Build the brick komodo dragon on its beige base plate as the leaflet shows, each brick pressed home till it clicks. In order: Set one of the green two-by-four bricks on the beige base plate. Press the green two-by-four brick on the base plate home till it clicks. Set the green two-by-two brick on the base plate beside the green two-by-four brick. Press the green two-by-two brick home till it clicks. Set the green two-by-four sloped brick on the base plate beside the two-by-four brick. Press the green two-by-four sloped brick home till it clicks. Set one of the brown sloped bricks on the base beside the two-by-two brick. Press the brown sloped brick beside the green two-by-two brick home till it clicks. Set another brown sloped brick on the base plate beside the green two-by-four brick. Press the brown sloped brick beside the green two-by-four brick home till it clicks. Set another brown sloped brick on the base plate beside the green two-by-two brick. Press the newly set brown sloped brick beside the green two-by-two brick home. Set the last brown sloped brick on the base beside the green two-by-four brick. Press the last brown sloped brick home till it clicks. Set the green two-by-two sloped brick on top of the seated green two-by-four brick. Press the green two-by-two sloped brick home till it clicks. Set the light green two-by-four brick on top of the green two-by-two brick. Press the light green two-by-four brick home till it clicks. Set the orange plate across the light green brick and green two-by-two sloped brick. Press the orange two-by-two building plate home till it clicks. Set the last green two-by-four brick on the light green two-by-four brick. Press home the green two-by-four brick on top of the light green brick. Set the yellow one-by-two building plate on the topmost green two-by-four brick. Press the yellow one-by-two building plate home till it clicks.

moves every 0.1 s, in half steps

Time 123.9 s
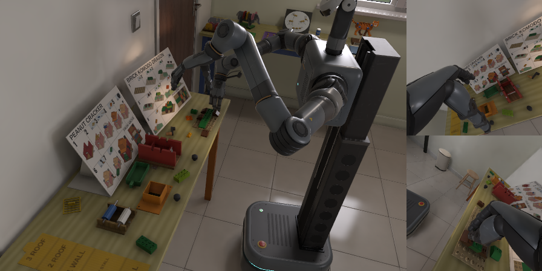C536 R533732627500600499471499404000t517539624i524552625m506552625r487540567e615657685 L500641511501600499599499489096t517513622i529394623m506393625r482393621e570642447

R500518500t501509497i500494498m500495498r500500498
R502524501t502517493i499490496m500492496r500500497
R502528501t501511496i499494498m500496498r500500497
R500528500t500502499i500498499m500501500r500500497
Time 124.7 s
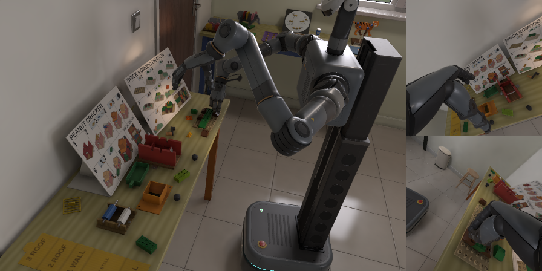C536 R533736627498600500471499404000t517542623i524551625m506546621r487540561e615660684 L501640510500600499599500489096t517513622i529394623m506393625r482393621e570642447

R501496502r500501498
R501486504m500493497r500501497
R503482505i499487494m500493496
R504490507r500501498
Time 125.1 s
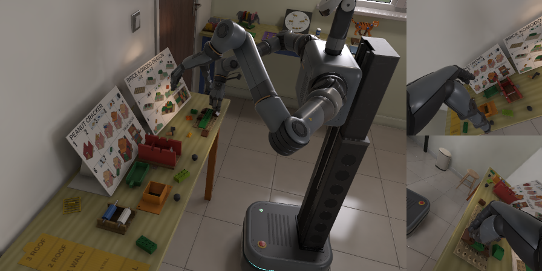C536 R533734628500600499471499404000t517543622i524551625m506547622r487541558e615658685 L500641511501600499599499489096t517513622i529394623m506393625r482393621e570642447

R505500512r500501499
R503516511r500501499
R500526506
R500528500
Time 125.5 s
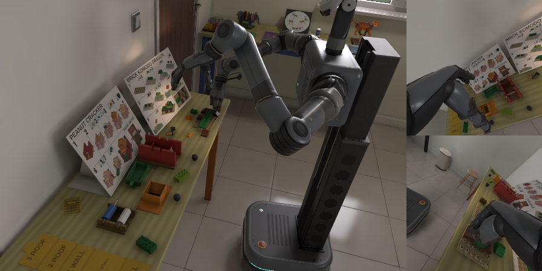C536 R534736630500600499471499404000t517543622i524551625m506545620r486542557e616659685 L500640511501600499599499489096t517513622i529394623m506393625r482393621e570642447

R502528501t502515494i499490496m500498500r500501498
R501528502t502514494
R501526502t503522490i499486494m500495499r500501500
R501512502r500500501
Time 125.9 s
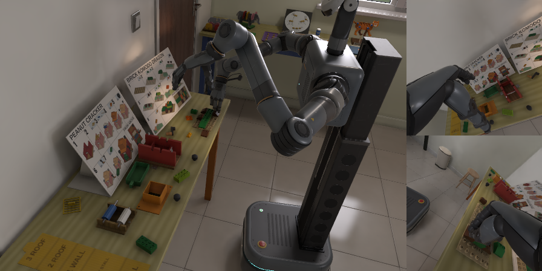C536 R534736630498600500471499404000t517543622i524552625m506544620r486543555e616659685 L501640510500600499599500489096t517513622i529394623m506393625r482393621e570642447

R503494503
R501484502m500495498
R502476501t503521490i499487494m500495497
R502466499t502512494i500496498m500501499r500499503
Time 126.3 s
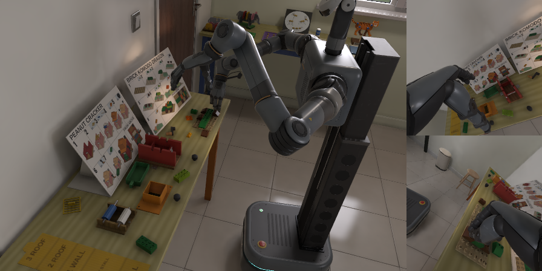C536 R534733630500600499471499404000t517544622i524552625m506546622r486543556e616657685 L500641511501600499599499489096t517513622i529394623m506393625r482393621e570642447

R501464498t500493500i501508500m500511502r500499505
R500478500t500481501i501514500m500522503r500498508
Rt499480502i501516500m500519502
Ri501511500m500513501r500499505
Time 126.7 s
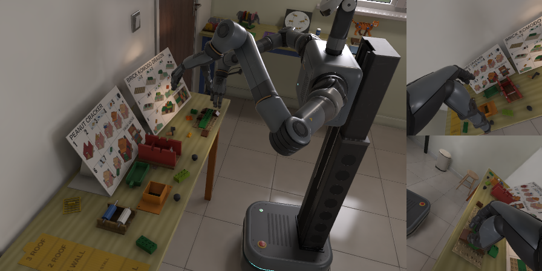C536 R534728630500600499471499404019t517529623i525565625m506565624r487541564e617655686 L500640511501600499599499489096t517513622i529394623m506393625r482393621e570642447

Rr500499503
Rt500498500
R498498499
R499486498500504500500t500495500i500505500m500505500e499486502
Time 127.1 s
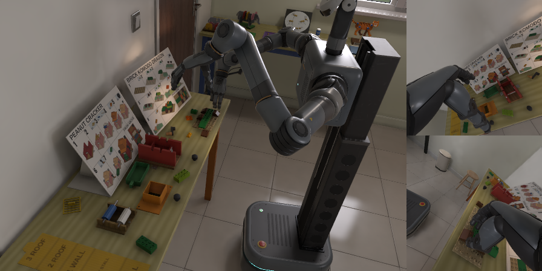C536 R534728630500600499471499404030t517524623i526570625m506570625r487540567e617655686 L500640511501600499599499489096t517513622i529394623m506393625r482393621e570642447

R499474496500508500500t500492500i501508500m500508500e503474505
R495470488500518500500
R491474474500528500500
R489480467500534500500
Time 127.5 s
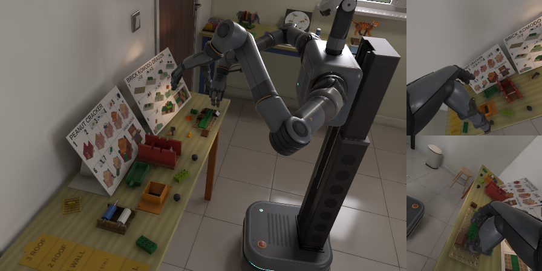C536 R533722627500600499458500409045t516516623i526578625m506578625r487540567e617650687 L500640511501600499599499489096t517513622i529394623m506393625r482393621e570642447

R488486463500536500500
R485492460500536500500
R485496458500536500500
R485498458500536500500
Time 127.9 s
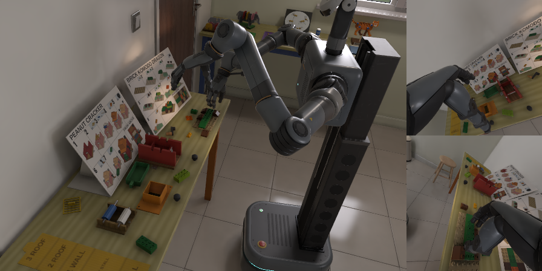C536 R530720619501600500435500424045t516516623i526578625m506578625r487540567e616652686 L500640511501600499599499489096t517513622i529394623m506393625r482393621e570642447

R487500461499538502500
R487500461499538502500
R487502461500536500500
R485504460500536500500
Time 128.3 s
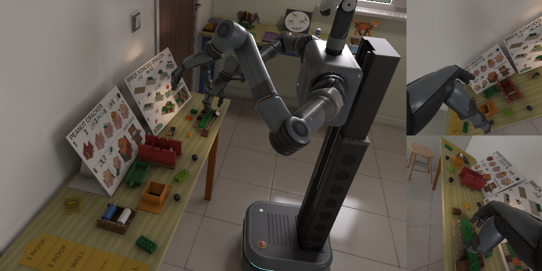C536 R527720610501600499417500444045t516516623i526578625m506578625r487540567e614664683 L500640511501600499599499489096t517513622i529394623m506393625r482393621e570642447

R485504460499536502500
R485504460499536502500
R487504461500536500500
R485506460502536501500
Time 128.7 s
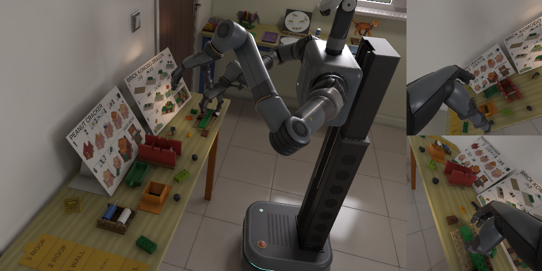C536 R523721601500600499405500469045t516516623i526578625m506578625r487540567e608677675 L500640511501600499599499489096t517513622i529394623m506393625r482393621e570642447

R485508460502536501500
R487508461500536500500
R486510462500536500500
R486514462500536500500
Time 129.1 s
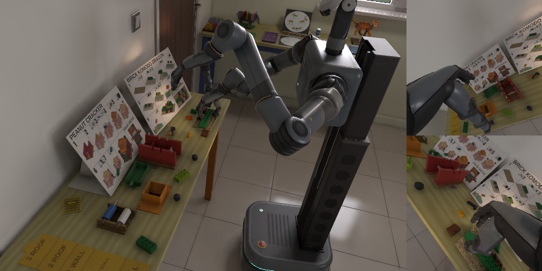C536 R520723593501600499400500496045t516516623i526578625m506578625r487540567e601687664 L500641511501600499599499489096t517513622i529394623m506393625r482393621e570642447

R488516463500536500500
R489522466500536500500
R490526470500534500500
R493528481501526502500e486516464
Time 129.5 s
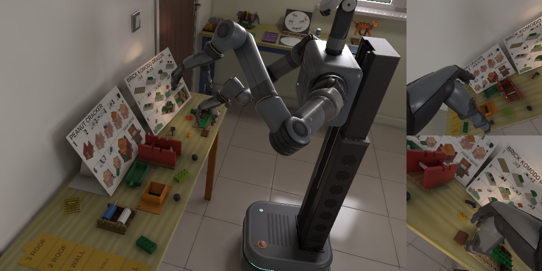C536 R517728585501600499403501524045t516516623i526578625m506578625r487540567e595695652 L500641511501600499599499489096t517513622i529394623m506393625r482393621e570642447

R498526493501518502500
R501516498500510500500
hold
hold
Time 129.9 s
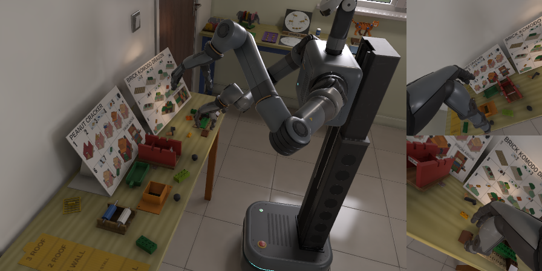C536 R517731584500600499405500532045t516516623i526578625m506578625r487540567e594696649 L500640511501600499599499489096t517513622i529394623m506393625r482393621e570642447

hold
R501512502
R501524504
R501530504
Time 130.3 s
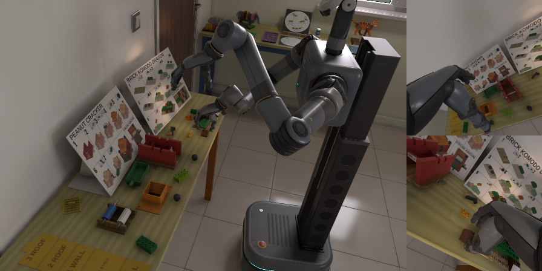C536 R517735585500600499405500532045t516516623i526578625m506578625r487540567e595696649 L500641511501600499599499489096t517513622i529394623m506393625r482393621e570642447

R499532502
R501528498
R501520498
R500512500
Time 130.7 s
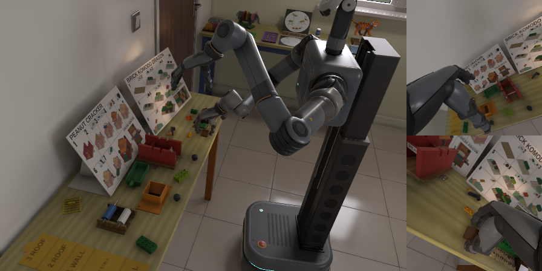C536 R517740585500600499405500532045t516516623i526578625m506578625r487540567e597698649 L500641511501600499599499489096t517513622i529394623m506393625r482393621e570642447

R500508500
hold
hold
Rt500504500i500497500m500497500
Rt500506500i500495500m500495500
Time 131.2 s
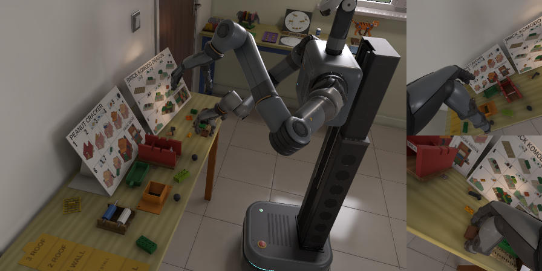C536 R517741584500600499405500532044t517517623i526577625m506577625r487540567e597698648 L500641511501600499599499489096t517513622i529394623m506393625r482393621e570642447

Ri499495500m500495500
Rt500504500i499495500m500495500
Rt500504500i499494500m500495500
Ri499494500m500495500
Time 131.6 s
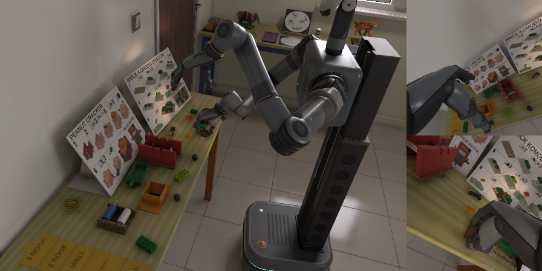C536 R517741584500600499405500532031t517523624i526570625m506570625r487540567e597698648 L500641511501600499599499489096t517513622i529394623m506393625r482393621e570642447

Rt500504500i499494500m500494500
Rt501504499i500497499m500498499
Rt502516496i499493498m500494497r500500498
Rt503526492i499489496m500489495r500500497
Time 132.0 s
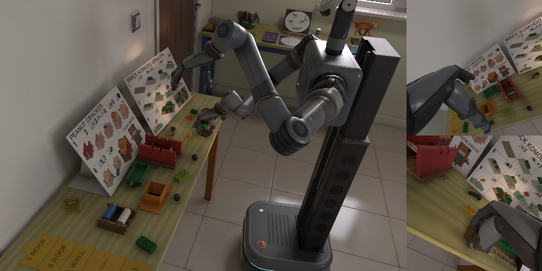C536 R517741584500600499405500532027t517524623i525567625m506568624r487540566e597698648 L500641511501600499599499489096t517513622i529394623m506393625r482393621e570642447

Rt503528491i499487496m500487495r500500497
Rt502528491i499485496m500486495r500500497
Rr500500497
R499502502r500500497
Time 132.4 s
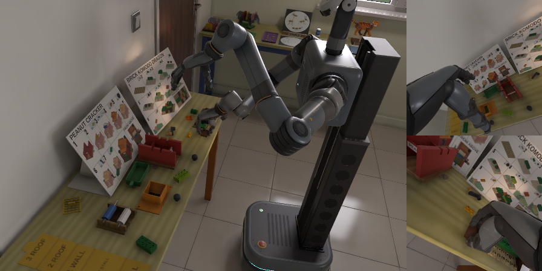C536 R517741584500600499405500532025t516526623i525567625m506568625r487540562e597698648 L500641511501600499599499489096t517513622i529394623m506393625r482393621e570642447

Rt503527491r500500497
R502498501
R502484501500496500500r500501498
R500468500500492500500
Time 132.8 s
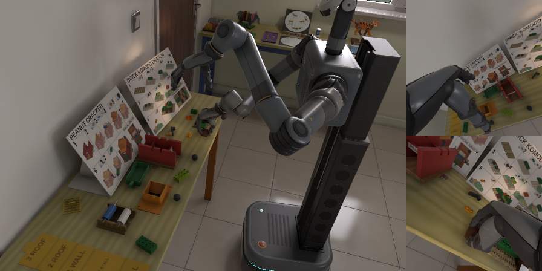C536 R517739585500600499405500531022t516527623i525563624m506568625r487540559e597697649 L500641511501600499599499489096t517513622i529394623m506393625r482393621e570642447

R499458502500480500500i499490496m500484493r500501498e493480525
R501458502499470502500e497472539
R502460507499464502500
R503462509498462499500i499490497r500501499
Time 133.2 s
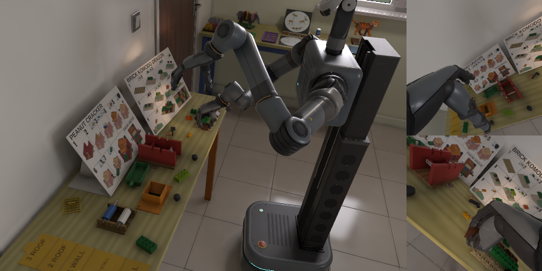C536 R517731585499600499401499511023t517527623i525564624m506568625r487541557e596692656 L500641511501600499599499489096t517513622i529394623m506393625r482393621e570642447

R505462512498462499500
R506464516499462502500
R508468521499462502500
R511472526498462501500
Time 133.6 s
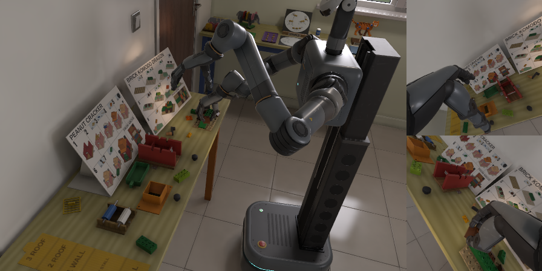C536 R519723589499600499402498482022t517527623i525564624m506568625r486542556e599685666 L500641511501600499599499489096t517513622i529394623m506393625r482393621e570642447

R512476531498464501500
R513482533498464499500
R513490533498462499500
R513494535498462499500
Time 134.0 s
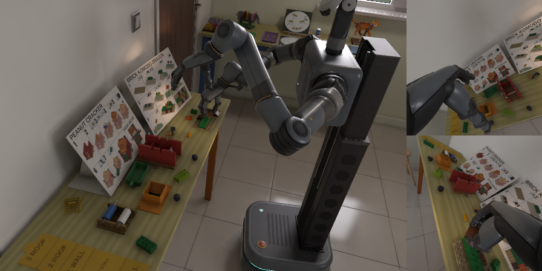C536 R521719596499600497411497455022t517527623i525564624m506568625r486542556e605674676 L500640511501600499599499489096t517513622i529394623m506393625r482393621e570642447

R514496538498464499500
R514500538498464499500
R514504538498462499500e513438527
R512508537500462500500
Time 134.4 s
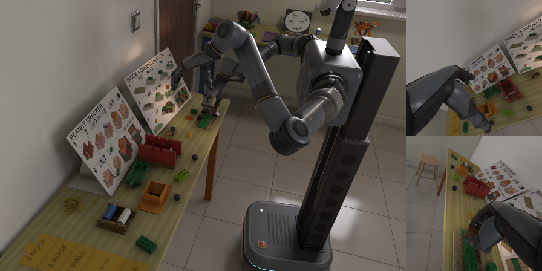C536 R525719604500600495427497432022t517527623i525564624m506568625r486542556e609662682 L500640511501600499599499489096t517513622i529394623m506393625r482393621e570642447

R513514535500462500500
R513518533498462499500
R512524529498462499500
R510528524498462499500
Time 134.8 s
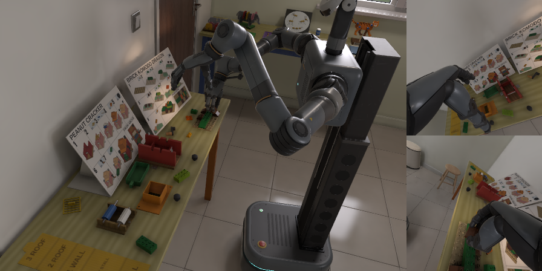C536 R527723611501600494449495414022t517527623i525564624m506568625r486542556e609655684 L500641511501600499599499489096t517513622i529394623m506393625r482393621e570642447

R507534517499462498500
R503536509498464499500
R503534505500472500500
R502526501500482500500
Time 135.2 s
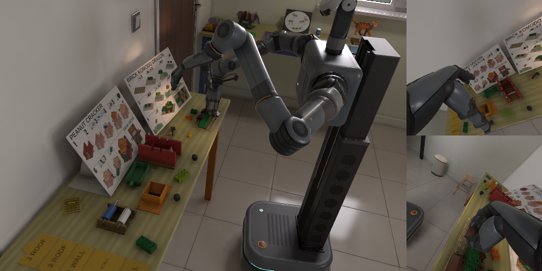C536 R528730613503600494472495404022t517527623i525564624m506568625r486542556e606660682 L500641511501600499599499489096t517513622i529394623m506393625r482393621e570642447

R501514498
hold
hold
R500500500
R499500502501500498500
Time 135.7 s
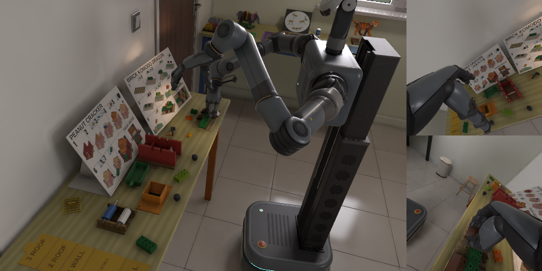C536 R528732613503600494475494403022t517527623i525564624m506568625r486542556e605661681 L500640511501600499599499489096t517513622i529394623m506393625r482393621e570642447

R501502502495500494500
R501504502490498491500
R499506502488498490500
R498504501488500492500
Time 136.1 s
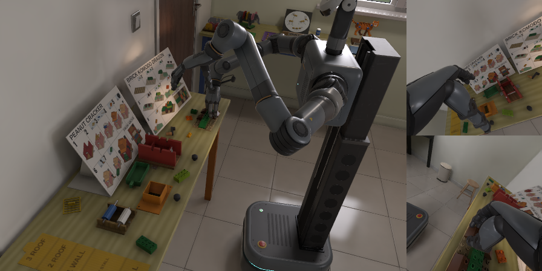C536 R529733614508599488476490403022t517527623i525564624m506568625r486542556e604663680 L500640511501600499599499489096t517513622i529394623m506393625r482393621e570642447

R500508500493500494500
R502512501
R502516501500500500500
R500518500
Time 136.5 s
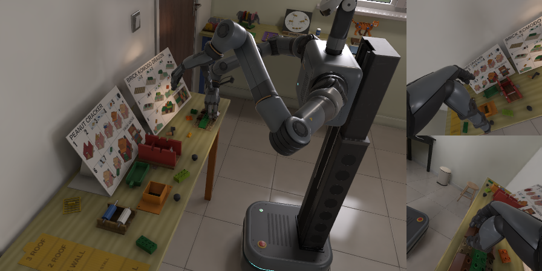C536 R529735614511598485475488404022t517527623i525564624m506568625r486542556e603665679 L500641511501600499599499489096t517513622i529394623m506393625r482393621e570642447

R500518500
R500514500
R500508500t502525491i500491497m500483492r500501500
hold
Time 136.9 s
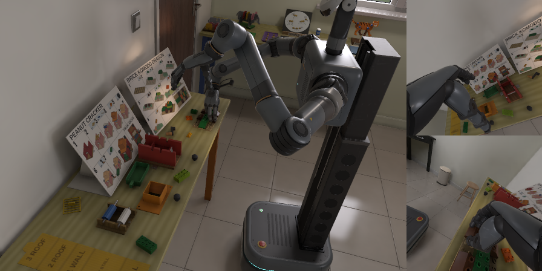C536 R529738613511598485475488404022t517527623i525564624m506568625r486543556e603666679 L500640511501600499599499489096t517513622i529394623m506393625r482393621e570642447

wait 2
R500502500
R500500500
R498498501500496500500
R495500503498492499500
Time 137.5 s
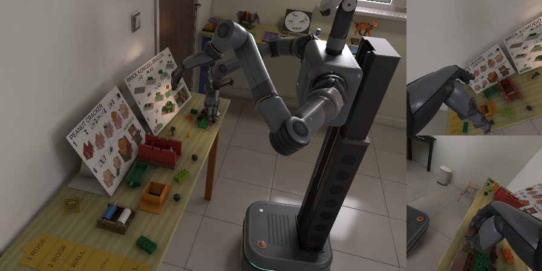C536 R528738614511598485476488404022t517527623i525564624m506569625r486543556e603666679 L500641511501600499599499489096t517513622i529394623m506393625r482393621e570642447

R496500501
R498502499500498500500
R502502501502498501500
hold
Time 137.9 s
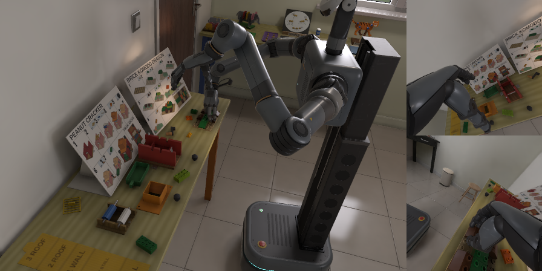C536 R528738614511598485479487403022t517527623i525564624m506569625r486543556e602667678 L500640511501600499599499489096t517513622i529394623m506393625r482393621e570642447

R499502504500502500500
R497502503500504500500
R496502501500500500500t501524492
R497502495500496500500
